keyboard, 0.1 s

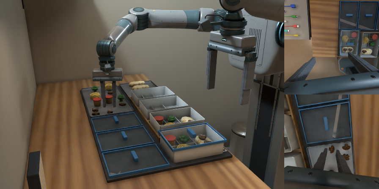R -158 500 1198, 0 100 0, -100 0 -1, 34. L 237 284 760, 0 100 0, -44 0 90, 128. Base. Camera 1399, -1 35 93, 100 2 0

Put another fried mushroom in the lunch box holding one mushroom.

R> f5
